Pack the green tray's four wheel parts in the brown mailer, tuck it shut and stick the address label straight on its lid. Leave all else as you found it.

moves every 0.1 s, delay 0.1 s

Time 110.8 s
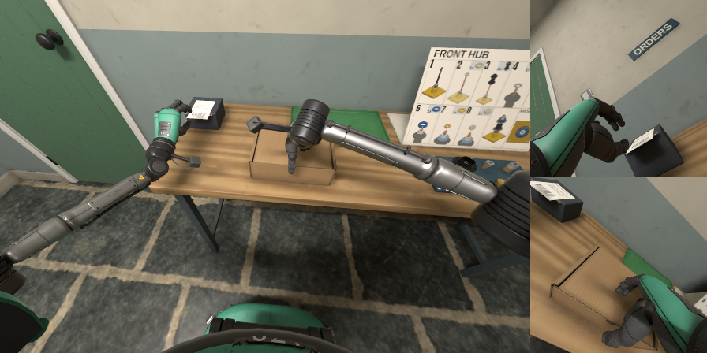C552 R516599343500600499514501599075t515503625i524592626m506593625r490542560l479540555e587558276 L435593385510542590496591458021t515471624i523435625m507435625r490460566l479461560e392573258 E505545

hold
Ri500497500m500495501 L500500500
Ri500496500m500496501
R500504498t500501500i499497500m500495501r500498506l500499505 L500501501
R501500498t500507500i499493500m500491501 L501508504
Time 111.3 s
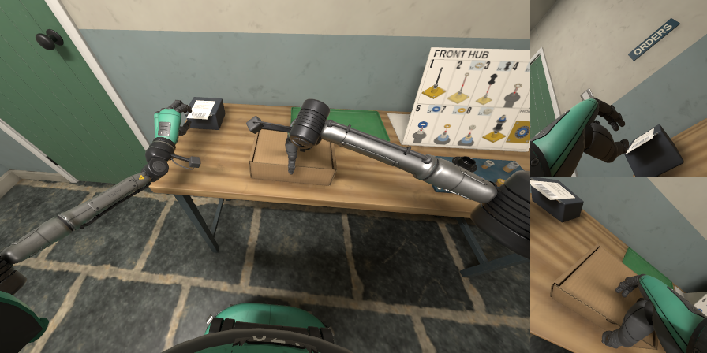C552 R516599343500600499514501599073t515503625i524590625m506591625r490541562l479539556e587558276 L435593385510542590496591458021t515471624i523435625m507435625r490460566l479461560e392573258 E505545

R504494499t500511500i500489500m500487501 L502515509
R511489502t500510500i500488500m500488500 L503519513500500501500
R518485504t500510500i500488500m500488500 L503518515
R528487505501500500500t500509500i500488500m500488500 L503514515
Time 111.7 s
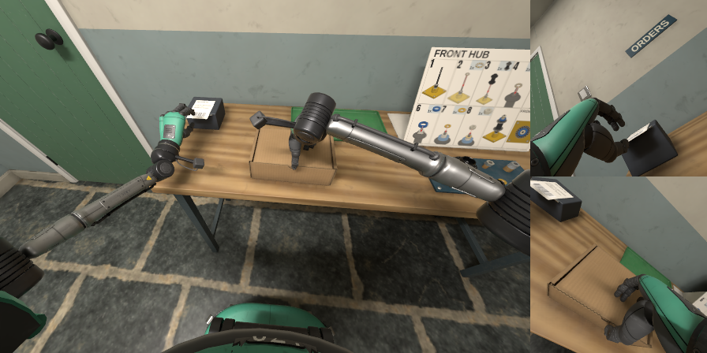C552 R520596343500600497514503599046t515515625i524576626m506576625r490540566l479539560e590557275 L436600389510542590495591458021t515471624i523435625m507435625r490460566l479461560e397576262 E505545

R538489507502500500500t500509500i500487500m500488500 L502508515
R546492508502500500500t500510500i500488500e530489481 L501505515
R550493509503500500500t500511500i500494500m500494500e530488479 L501504515
R552494509t500504499i500497499m500497499e528489477 L501503513
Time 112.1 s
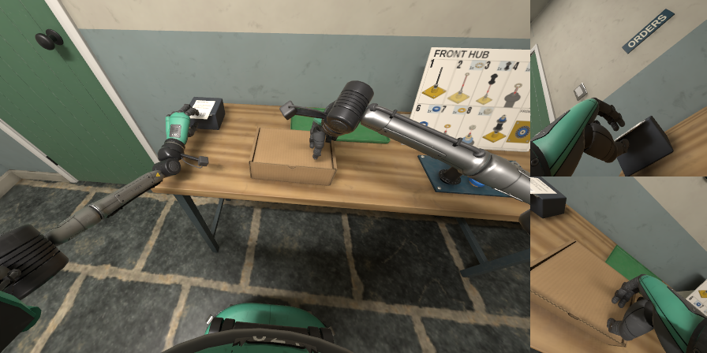C552 R537592346500600501514499599021t515527625i524562626m506564626r490540566l479539560e601553267 L437602396510542590495591458021t515471624i523435625m507435625r490460566l479461560e402576268 E505545

R551495509503500499500t501516495i499491497m500490496r500501498l500500498e525491476 L501502510
R549495508t500503500i500499500m500498500r500501500l501500500e522490478 L501501505
R546494507503500500500t500509498i499496499m500497499r500500499l500500499
R539495507t499495502i500504501m500504502r500500501l500500501
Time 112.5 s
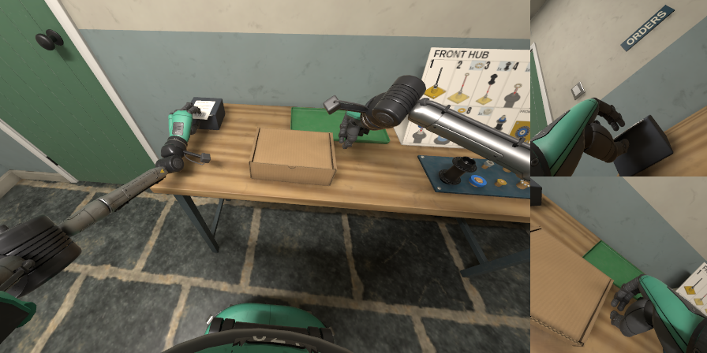C552 R557590349500600504514496599007t516536623i523558624m506558624r490541565l479539559e610549258 L437603398510542590495591458021t515471624i523435625m507435625r490460566l479461560e404576271 E505545

R531496506502501500500t499497501
R518498503i501503501
hold
hold
